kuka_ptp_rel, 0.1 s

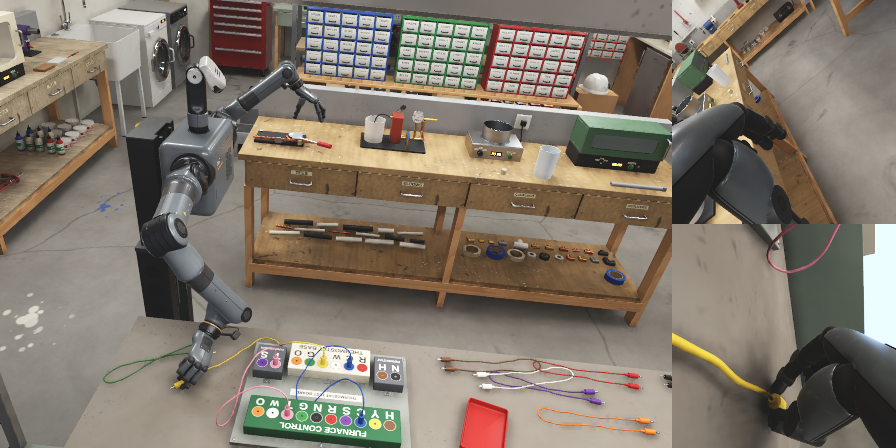R joints 28 96 -87 112 -145 91 -66, 151 -572 16, -60 -38 -70, 32 -92 22, 4, tips 14 33 124, 25 62 125, 6 44 75, -13 40 67. L joints -30 64 65 106 86 -92 -12, 332 638 358, 0 0 -100, -100 0 0, 96, tips 17 13 122, 29 -106 123, 6 -107 125, -18 -107 121. Torso joints 757. Base. Camera 569 -1538 1185, -3 85 -53, 99 8 8

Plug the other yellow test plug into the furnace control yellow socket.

R: PTP_REL {A1 -0.03, A2 -0.06, A3 -0.01, A4 -0.09, A5 -0.03, A6 -0.05, A7 0.01}
R: GRIP(0.0)
R: SET_index({index_x 0.0, index_y -1.8, index_z 0.3})
